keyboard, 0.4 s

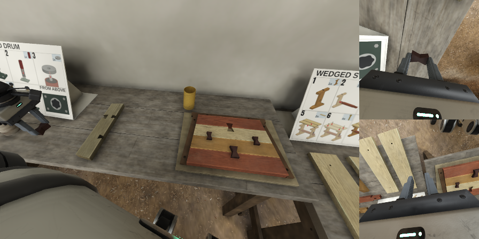R 441 266 75, 0 100 1, -99 0 13, 29. L -508 379 308, -1 100 1, -6 1 -100, 41. Base. Head 24 48. Camera 1241, 0 74 67, 100 0 0

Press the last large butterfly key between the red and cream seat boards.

L> d77 r20 w4 x10
